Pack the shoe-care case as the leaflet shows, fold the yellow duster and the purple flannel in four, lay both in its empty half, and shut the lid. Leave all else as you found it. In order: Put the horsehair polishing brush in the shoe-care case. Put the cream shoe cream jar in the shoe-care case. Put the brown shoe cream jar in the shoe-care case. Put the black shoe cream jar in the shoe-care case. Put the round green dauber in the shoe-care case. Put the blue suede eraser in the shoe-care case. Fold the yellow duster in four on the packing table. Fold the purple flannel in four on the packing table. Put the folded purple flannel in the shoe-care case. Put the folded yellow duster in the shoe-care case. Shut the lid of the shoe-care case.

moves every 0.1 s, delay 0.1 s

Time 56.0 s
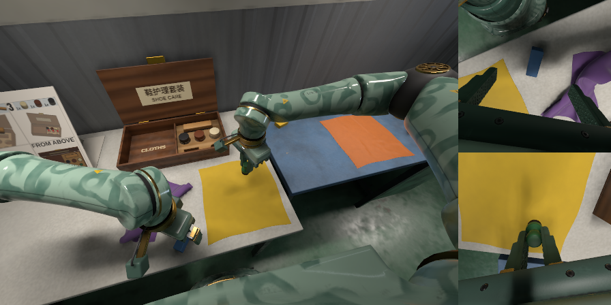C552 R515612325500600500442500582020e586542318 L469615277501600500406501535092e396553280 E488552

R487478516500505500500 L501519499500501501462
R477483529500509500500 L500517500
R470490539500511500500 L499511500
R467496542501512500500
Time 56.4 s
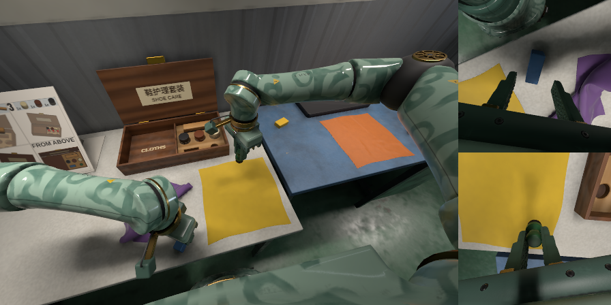C552 R507605336500600499451501587020e576538320 L469622277500600500407500536054e397558279 E488552

R466499542501513500500
R466500542501513500500 L501499499
R467504542501512500500
R469511540502511500500
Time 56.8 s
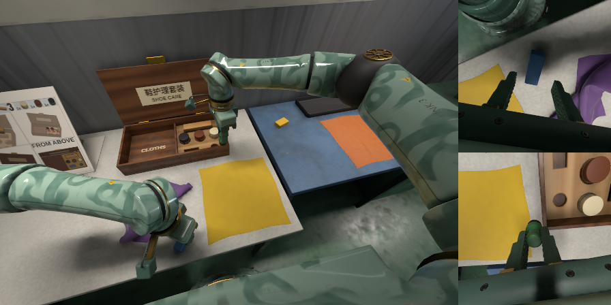C552 R493605354501600498468502595020e556539322 L469622276500600500407500536054e397558279 E488552

R478525528502508501500
R488537515502505501500
R496535506
R499526502
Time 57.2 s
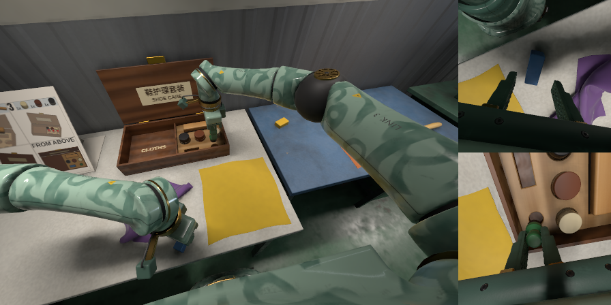C552 R487617362500600499476501597020e543548319 L469622276500600500407500536054e397558279 E488552

R500514500
hold
hold
hold
hold
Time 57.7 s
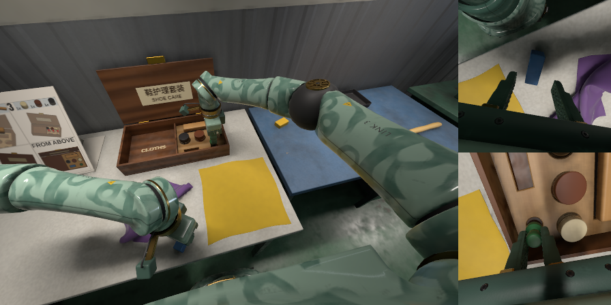C552 R487621362500600500476500597020e543550319 L469622276500600500407500536054e397558279 E488552

hold
R501500499
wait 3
R503503500 L500506497
R504508500 L499512494
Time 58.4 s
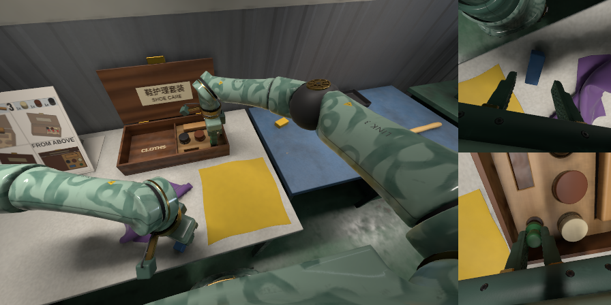C552 R487621362500600500476500597020e543550319 L469622276500600500407500536054e397559278 E488552

R504512499 L499517494
R501512499 L499519496500501500500
R500511500 L499518498
R500510500 L500514499
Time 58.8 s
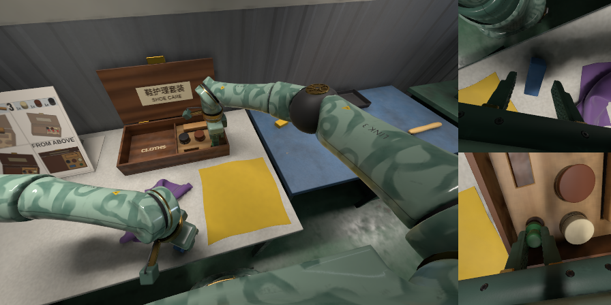C552 R488626362500600500476500597020e543553318 L469629274500600500407500537054e397565276 E488552

L500507499
R501502499
R501501499500500499500
R501501499500500499510 L500500500500500500460
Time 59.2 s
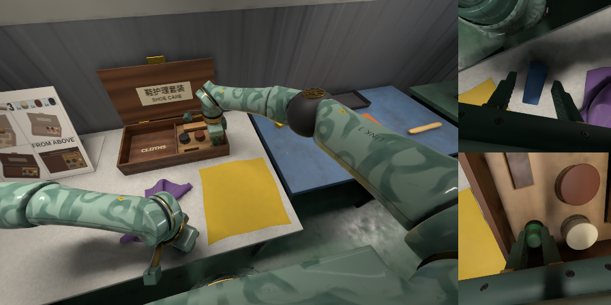C551 R488628362500600500476500597020e542554318 L469632274500600500407500537054e397566275 E488552

R501501499500500499508 L500500500500500500460
L501500499500500500460
L500499499500500500477
R500497500 L500497499
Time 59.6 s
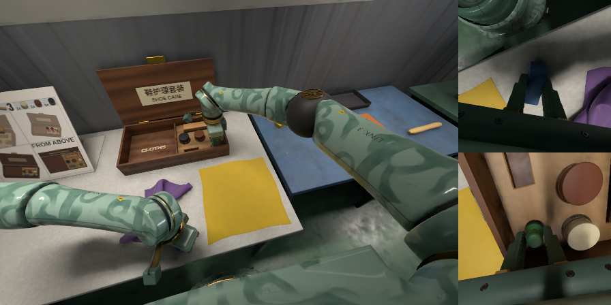C552 R488629362501600500476500597028e542554317 L469632274500600500407500537022e397566275 E488552

R500489500 L500489500
R501479500 L501477500
R503467499 L501462501
R507462497 L501454502500498500500
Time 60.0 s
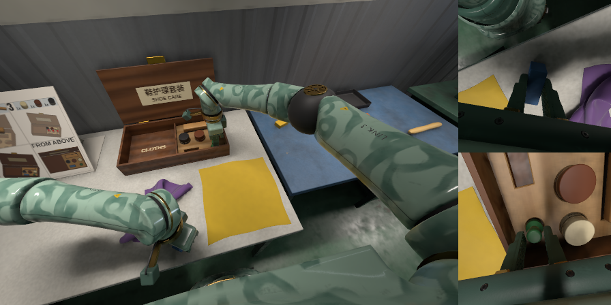C552 R488623362501600500476500597028e545549319 L469626274500600500407500537022e397559278 E488552

R523471491 L500459509500492500500e499468509
R539485486499500500500 L500470518499486500500
R549493483e559496502 L500483524499482500500
R549496482 L499493525500481500500
